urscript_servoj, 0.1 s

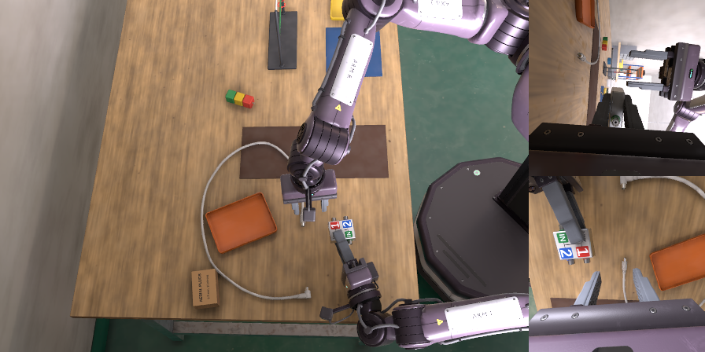R joints 115 34 -121 78 -74 24 74, 583 -235 879, 4 6 -100, 86 -52 0, 49. L joints 68 4 -93 37 -12 73 146, 572 -149 847, -30 -96 0, -1 0 100, 19. Torso joints 602. Camera 846 140 2024, -18 -39 -90, -80 59 -10
servoj([2.0132, 0.5957, -2.1141, 1.3672, -1.2879, 0.4267, 1.2907]) # right
rq_move(141) # right
servoj([1.1930, 0.0775, -1.6215, 0.6527, -0.2154, 1.2658, 2.5424]) # left
rq_move(211) # left
set_torso([0.602])

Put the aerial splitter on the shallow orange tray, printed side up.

servoj([2.1193, 0.6200, -2.1071, 1.4637, -1.2730, 0.4814, 1.3787]) # right
rq_move(69) # right
servoj([1.1931, 0.0780, -1.6209, 0.6537, -0.2156, 1.2648, 2.5431]) # left
rq_move(255) # left
